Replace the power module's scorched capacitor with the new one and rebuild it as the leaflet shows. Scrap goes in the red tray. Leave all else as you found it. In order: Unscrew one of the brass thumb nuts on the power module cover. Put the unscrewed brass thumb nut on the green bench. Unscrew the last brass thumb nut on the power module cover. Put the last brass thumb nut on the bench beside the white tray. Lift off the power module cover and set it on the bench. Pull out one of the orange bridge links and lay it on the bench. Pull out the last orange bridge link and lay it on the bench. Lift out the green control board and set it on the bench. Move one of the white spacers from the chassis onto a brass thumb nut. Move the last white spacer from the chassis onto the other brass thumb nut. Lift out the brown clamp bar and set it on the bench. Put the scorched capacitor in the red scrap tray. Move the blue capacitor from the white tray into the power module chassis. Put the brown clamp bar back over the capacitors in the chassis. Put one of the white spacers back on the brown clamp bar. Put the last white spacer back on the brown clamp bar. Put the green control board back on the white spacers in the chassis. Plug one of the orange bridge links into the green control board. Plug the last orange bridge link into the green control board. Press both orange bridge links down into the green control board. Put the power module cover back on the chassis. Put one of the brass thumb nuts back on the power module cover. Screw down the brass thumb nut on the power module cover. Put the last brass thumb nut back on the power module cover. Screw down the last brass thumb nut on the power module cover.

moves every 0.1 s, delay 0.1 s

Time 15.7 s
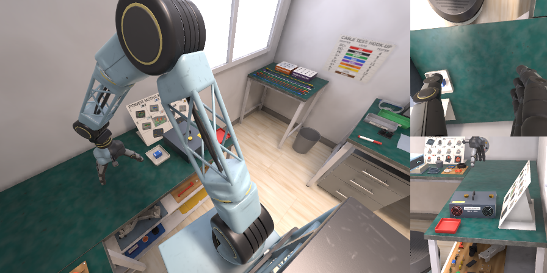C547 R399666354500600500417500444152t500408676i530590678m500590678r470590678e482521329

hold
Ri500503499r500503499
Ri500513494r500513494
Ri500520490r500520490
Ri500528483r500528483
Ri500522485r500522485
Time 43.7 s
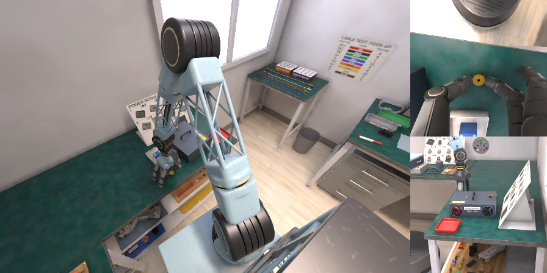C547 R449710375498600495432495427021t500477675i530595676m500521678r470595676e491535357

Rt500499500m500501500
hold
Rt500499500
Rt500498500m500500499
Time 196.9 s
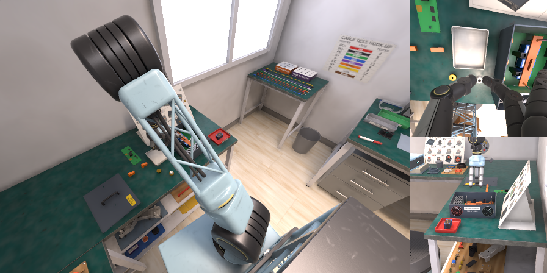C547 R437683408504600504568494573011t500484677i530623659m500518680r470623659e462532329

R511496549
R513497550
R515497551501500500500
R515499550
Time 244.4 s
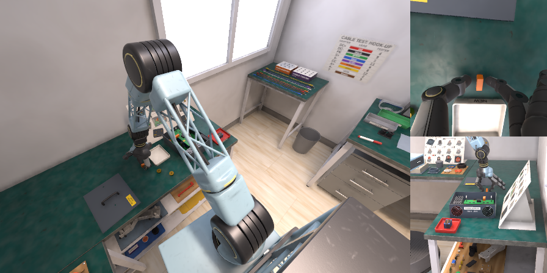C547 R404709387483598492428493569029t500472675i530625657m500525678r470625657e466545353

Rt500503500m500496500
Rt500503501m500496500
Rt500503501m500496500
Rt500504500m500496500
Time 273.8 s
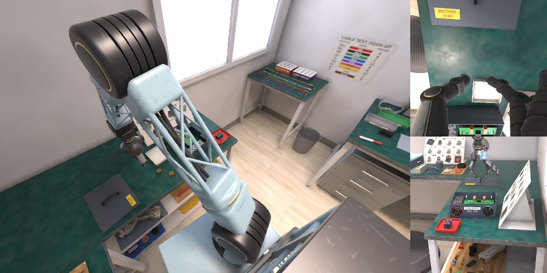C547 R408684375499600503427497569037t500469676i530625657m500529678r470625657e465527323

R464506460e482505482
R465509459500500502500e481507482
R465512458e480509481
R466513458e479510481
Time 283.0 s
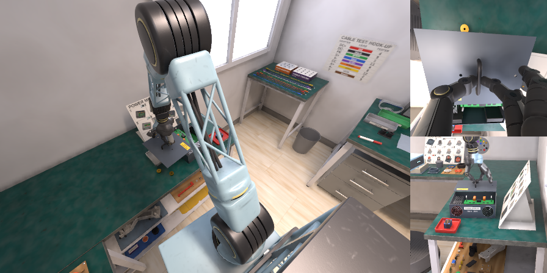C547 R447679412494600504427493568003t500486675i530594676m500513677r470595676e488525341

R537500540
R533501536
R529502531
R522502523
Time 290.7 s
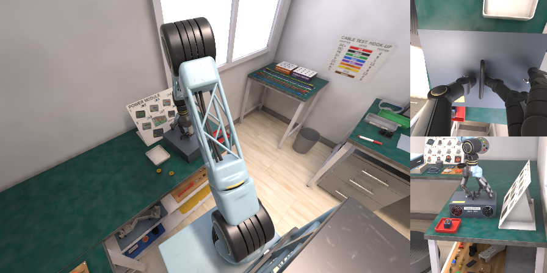C547 R468689432502600498428503570019t500480675i530614665m500522678r470612667e489535357

Ri500508494r500509493
R500499501500500501500
R499498502501500502500r500503498
R498496503502500503500
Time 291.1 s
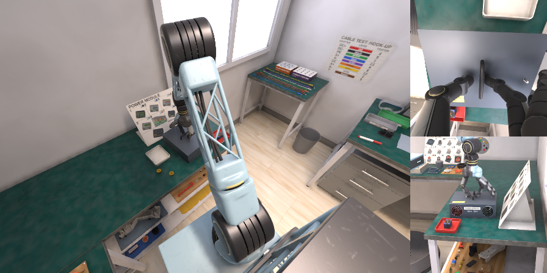C547 R468688432501600499428502570022t500477676i530625657m500522678r470623658e490535357

R497494502503499503500
R498493501503499503500
R499493500503499503500
R500496501i500500499
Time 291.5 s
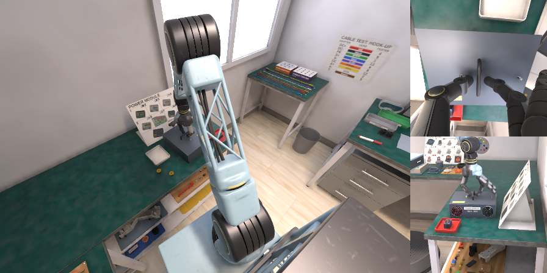C547 R467686433497600503428496569022t500476676i530624657m500522678r470624657e493532355

hold
Ri500501499
Ri500503497
R500498500t500497500i500503497m500502500
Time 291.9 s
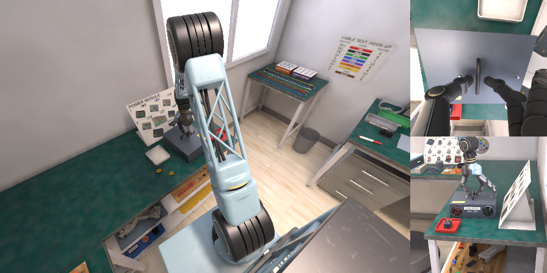C547 R467685433496600504428495569022t500476676i530621660m500522678r470624657e494532355

R500489500t500494500i500505496m500506500
R499480499500499500500t500492500i500503497m500508500
R494481492500494500500m500506500
R489488484500487500500i500504496
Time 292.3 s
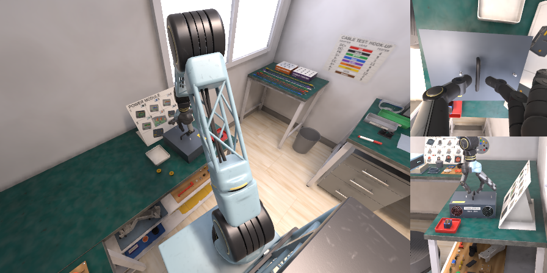C547 R467680433496600504426494568034t500471676i530621660m500528678r470624657e495529351

R485495478500483500500i500503497
R484498475500482500500
R483500475499481500500
R483500476499481500500i500503497
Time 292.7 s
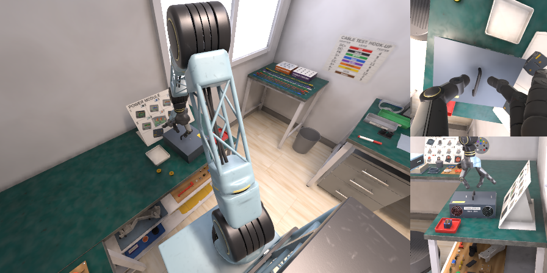C547 R460678423495600503412494547038t500468676i530620661m500530678r470624657e496526347

R483500475500481500500
R483501474500481500500i500503497
R483502473500481500500i500503497
R482504473499481500500i500506494
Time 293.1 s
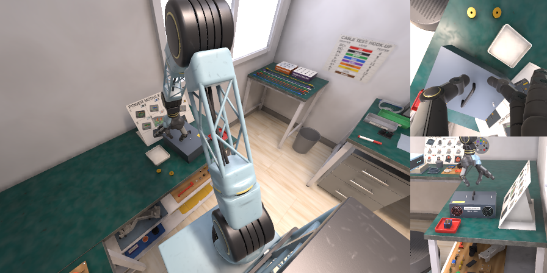C547 R453678412495600501402495520038t500468676i530618663m500530678r470624657e496523344

R483505475499481500500
R484507476500481500500
R484509476500481500500
R483511475499481500500
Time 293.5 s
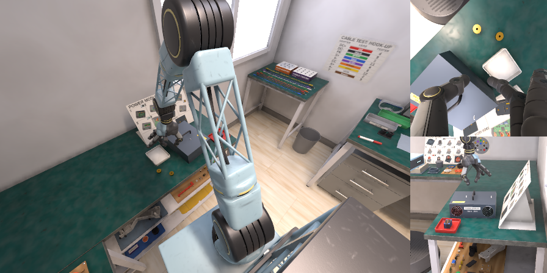C547 R446681402495600500401495491038t500468676i530619662m500530678r470624657e495523342

R482512476499481500500
R483512477500481500500e491504501
R484513478500481501500e490504502
R485515478500481501500e491506504
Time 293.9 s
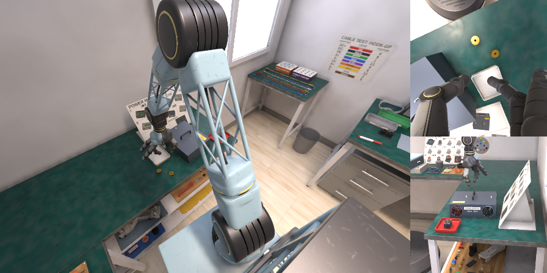C547 R439686391496600498407495463038t500468676i530619662m500530678r470624657e491525343

R486516479500481500500
R487516479500482500500
R488514481500484500500
R491513484500486500500
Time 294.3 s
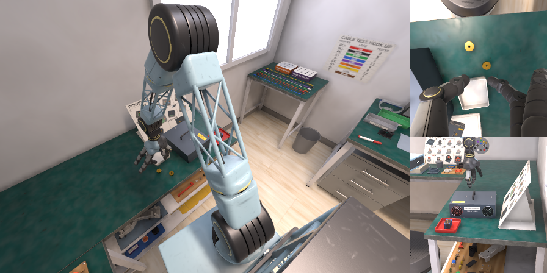C547 R433692382496600497421495439038t500468676i530619662m500530678r470624657e487528346

R492511488500489500500
R493508491500492501500
R497504495500495501500
hold
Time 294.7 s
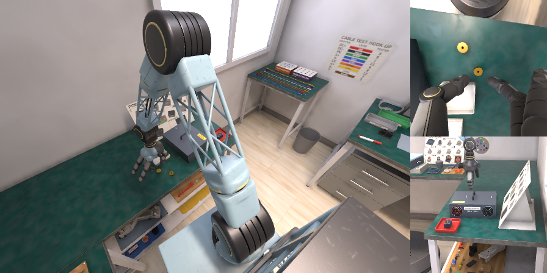C547 R430697377496600496431495428038t500468676i530619662m500530678r470624657e485530347

hold
hold
R499511502
R499522503
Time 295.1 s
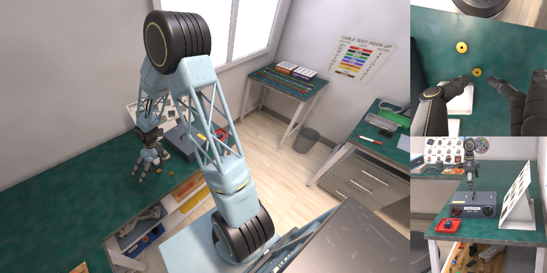C547 R430697377496600496432495427038t500468676i530619662m500530678r470624657e485530347

R499527503
R500523501
R500518500500500500500
R500513500
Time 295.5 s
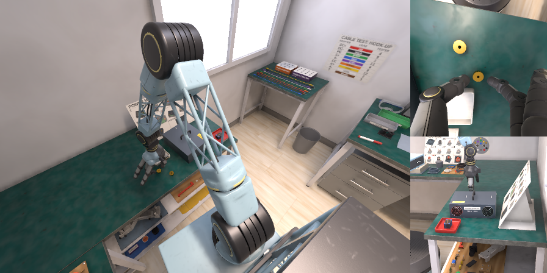C547 R430708378496600496431495427038t500468676i530619662m500530678r470624657e479537354

R500506500
hold
hold
Rt500501500m500499500
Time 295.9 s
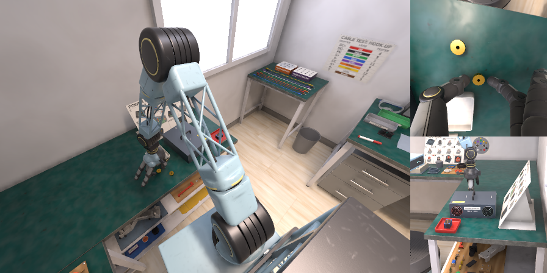C547 R430710378497600496431495427038t500468675i530619662m500530678r470624657e478538354

Rt500504500m500495500
Rt500508500m500492500
Rt500511500m500489500
Rt500511500m500495500
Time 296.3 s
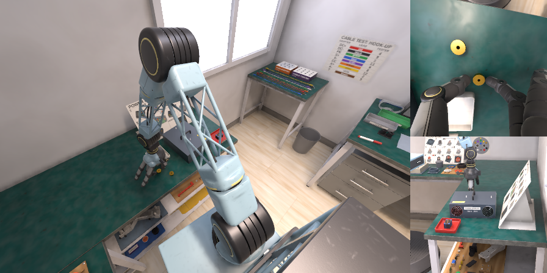C547 R430710378497600496431495427026t500473676i530619662m500523678r470624657e478538354

Rt500504500m500501500
Rt500501499m500496498
Rt500503498i500503497m500489496r500495504
Rt500507497i500499501m500483494r500493506
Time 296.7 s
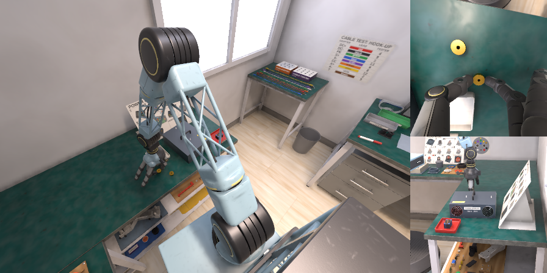C547 R430710378497600496431495427022t500475676i530618662m500521678r470623658e478538354

Rt500509497i500495504m500485495r500492506
Ri500494504m500487496r500492506
Ri500494505r500492506
Ri500494504r500492505
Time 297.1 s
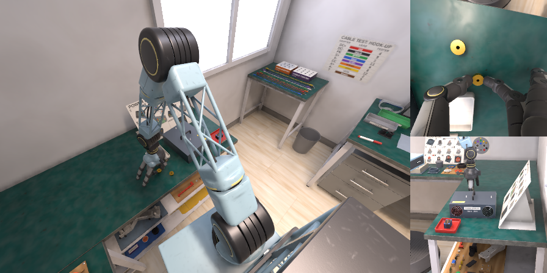C547 R430710378497600496431495427021t500475675i530611668m500519677r470614666e478538354

Ri500492505r500492505
Rr500492505
R500499499i500495503r500492505
R500492499i500496502r500492505
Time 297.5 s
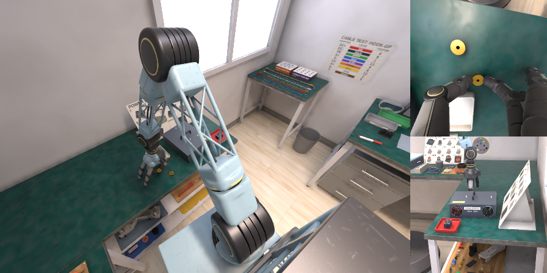C547 R430710378497600496431495427021t500475675i530604672m500520678r470604672e478538354

R501481501500499500500i500496502r500492504
R501468505500497500500
R502460511500494500500i500497501
R505459522499492500500i500497501r500497501
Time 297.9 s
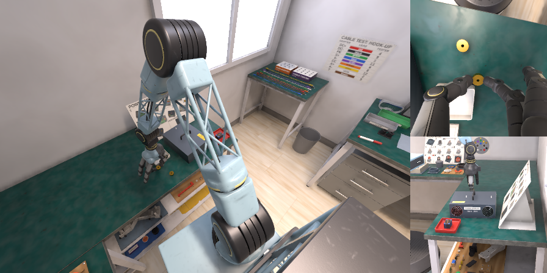C547 R430698380497600496435495424021t500476675i530600674m500520678r470596676e485531350

R509462532499491500500i500497501
R511469540499491500500i500496502
R513474544500491500500
R514480548500491500500
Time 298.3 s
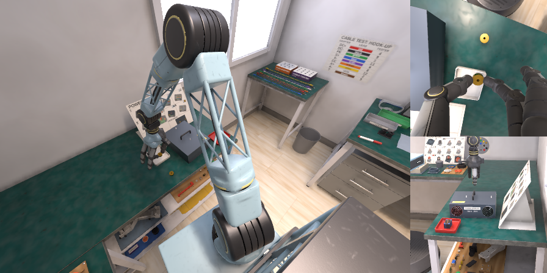C547 R434684396497600495446495416021t500476675i530596676m500520678r470594676e497528352

R514485551500491499500
R513490552500491499500
R513493552500491500500e509514521
R514494553500491500500
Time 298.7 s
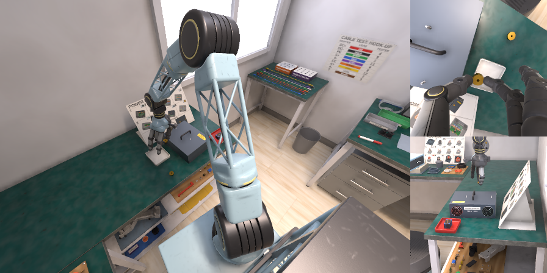C547 R440679418498600494458494410021t500476675i530595677m500520678r470594676e503533360

R515496554501491500500
R515499554501492500500
R513500551501492500500
R510501544501493500500
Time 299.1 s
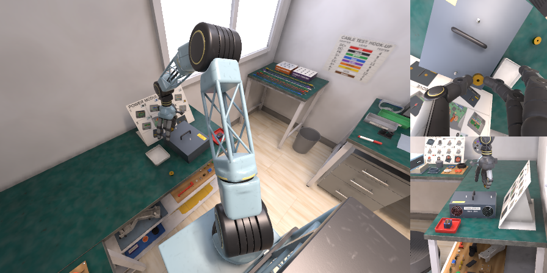C547 R446678441499600494470494405021t500476675i530595677m500520678r470594676e507543371

R508502535501494500500
R506507521501496500500
R503512509
R500510502
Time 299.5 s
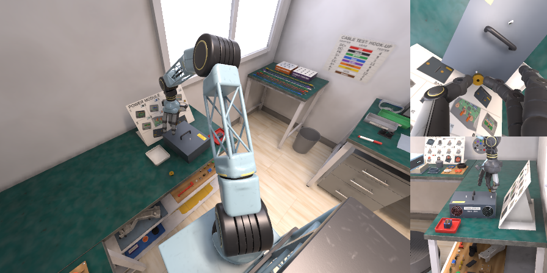C547 R448681451499600494476494403021t500476675i530595677m500520678r470594676e508549377

hold
hold
R500499499
hold
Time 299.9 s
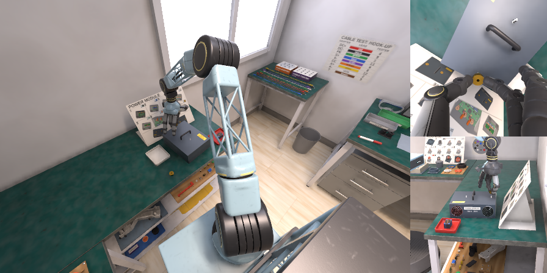C547 R448682451499600495476495403021t500476675i530595677m500520678r470594676e507549377

hold
R500506499
R500512499500499499500
R499513499
R499509500
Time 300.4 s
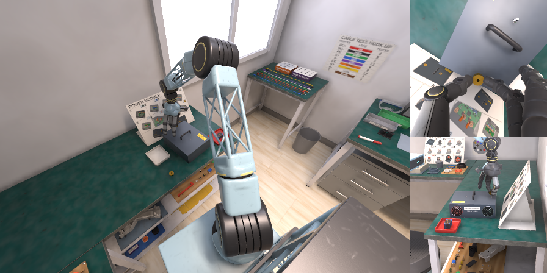C547 R448685451500600495477495403021t500476675i530595677m500520678r470594676e506551379

R500507500
R500506500500501500500
R500504500500507500500
R500502500500514500500
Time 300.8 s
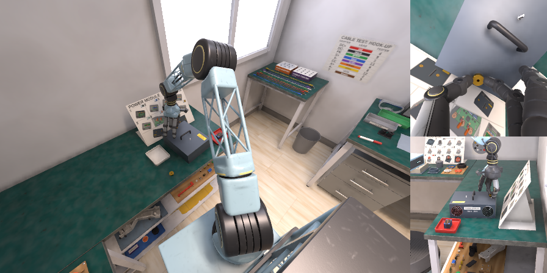C547 R448687451500600495475495403020t500476675i530595677m500520678r470594676e506552379

R500501500500518500500
R500501500500518500500
R500501500500518500500
R500501500500518500500
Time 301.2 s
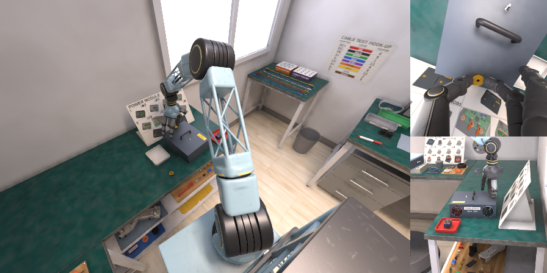C547 R448687451499600495452495412020t500476675i530595677m500520678r470594676e503551378

R500501500500518500500
R499501499500516500500
R499501499500510500500
hold
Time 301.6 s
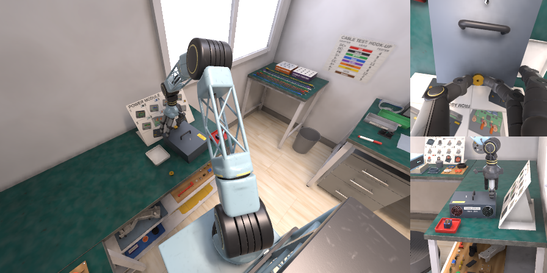C547 R448687451498600496432495427020t500476675i530595677m500520678r470594676e502550377

hold
Rt500506498m500491497
Rt500502499m500497499
Rt500499500m500501500
R500501500
Rt500499500m500501500
Rm500501500
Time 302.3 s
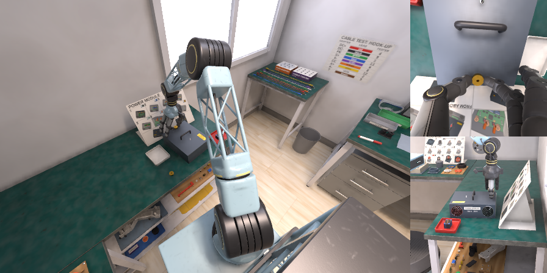C547 R448688451498600496431495427024t500474675i530595677m500521678r470594676e502550377

Rt500497500m500503500
Rt500493500i500510495m500508500r500510495
Rt500491500i500517491m500508500r500517491
Rt500495500i500521487r500517491
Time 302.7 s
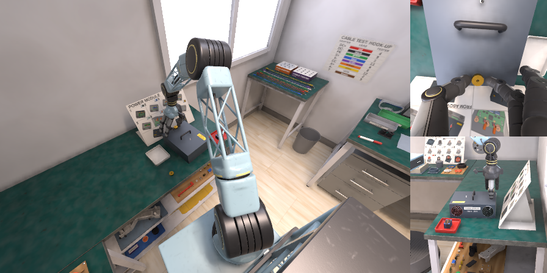C547 R448688451498600495431495427036t500468675i530603673m500527678r470602672e502550377

Rt500499500i500519487m500503500r500516489
Rr500514489
Ri500508493r500511491
Ri500504496
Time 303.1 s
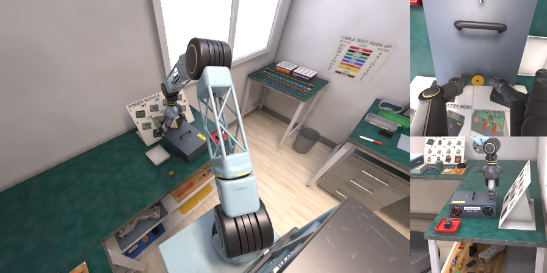C547 R448688451498600495431495427040t500467675i530622660m500530678r470621660e502550377

Ri500504497r500504497
hold
hold
R493501501501500499500
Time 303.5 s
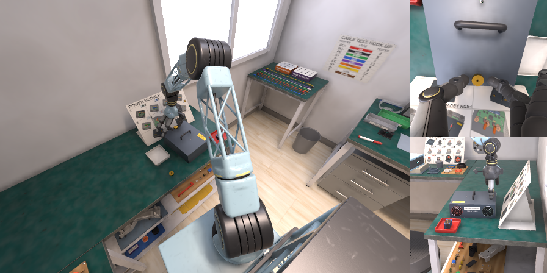C547 R448688451498600495431495427040t500467675i530624657m500530678r470625657e502550377

R485501503502500499500
R479501501503500498500
R479501498503500498500
R489500494
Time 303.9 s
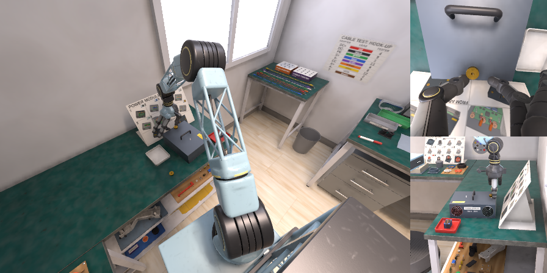C547 R440688451500600499431499427040t500467675i530625656m500530678r470625657e495551376

R503500492
R515499492
R520500490t500501500
R516501484
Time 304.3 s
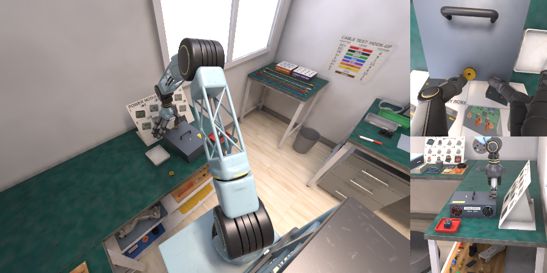C547 R444688449500600500432500427045t500462677i530625656m500530678r470625657e498548374

R509501479t500507499
R506500481t500509499
R508500490t500511498
R520500511t500510498
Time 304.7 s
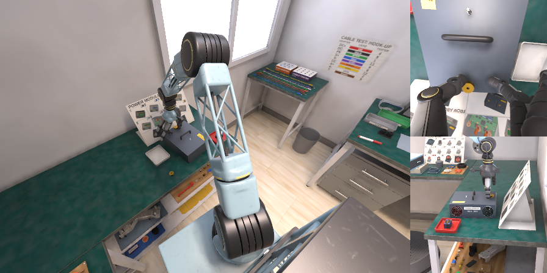C547 R448688443500600500431500427041t500466676i530625656m500530678r470625657e500544371

R529500528t500507498
R521499527t500501500
R502499516t500497501
R487499508
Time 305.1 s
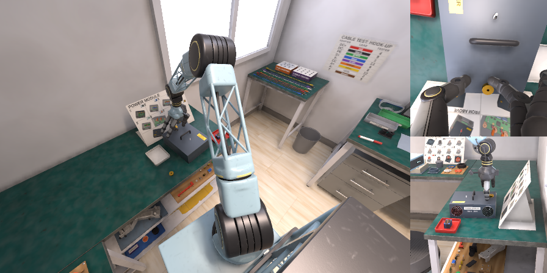C547 R456688451500600499431499427036t500471675i530625656m500531678r470625657e504547374

R481499509
R485501514501501500500t500498500
R491501517m500492499
R493501515m500490499
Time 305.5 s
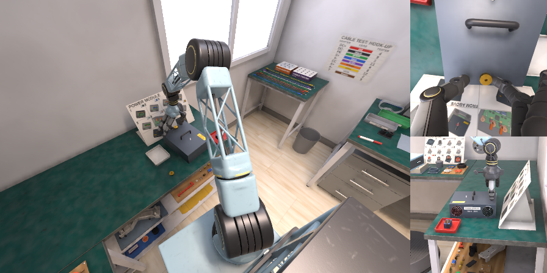C547 R450688457500600499431499427046t500468676i530625656m500538679r470625657e501552378

R490500508m500489498
R480499488m500489498
R472498472m500496499
R481498473m500502500
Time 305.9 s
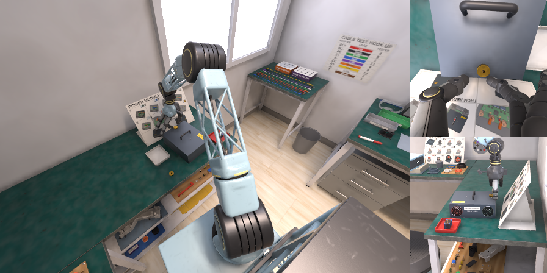C547 R442688453500600499431500428036t500467676i530625656m500526677r470625657e496551376

R498499484m500504501
R514500492
R520500491
R517501484t500505499
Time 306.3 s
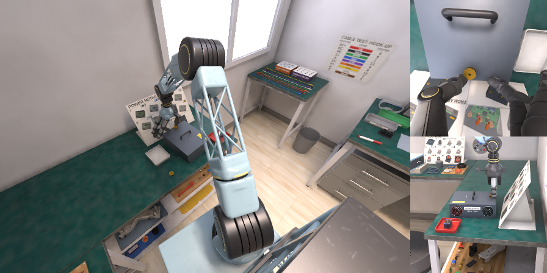C547 R445688449500600500432500427045t500462677i530625656m500530678r470625657e498548374

R508502480t500508499
R506502481t500509499
R509501489t500510499
R520501511t500510498
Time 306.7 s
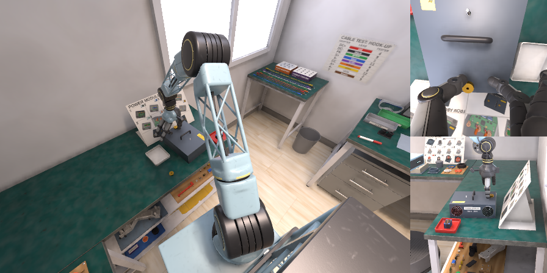C547 R449688442500600500431500428040t500467676i530625656m500530678r470625657e500544371

R528501530t500504499
R520502529t500499500
R502500517t500497501
R487499507t500496501
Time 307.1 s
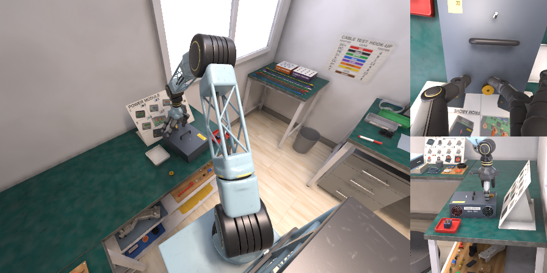C547 R456689451500600499431499428036t500471675i530625656m500531678r470625657e504547375

R482500508
R485501514m500496499
R490501518m500493498
R492501517m500491498
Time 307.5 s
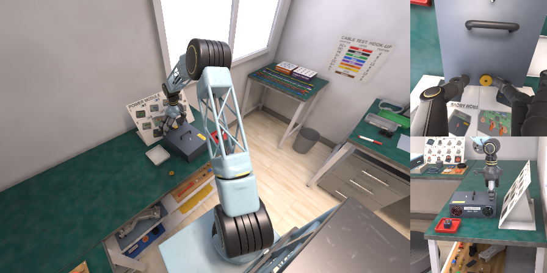C547 R450688456500600499431499427047t500468676i530625656m500538679r470625657e501552378

R490500509m500488498
R479500489m500489498e484497494
R470500473m500497500
R479500473m500502501
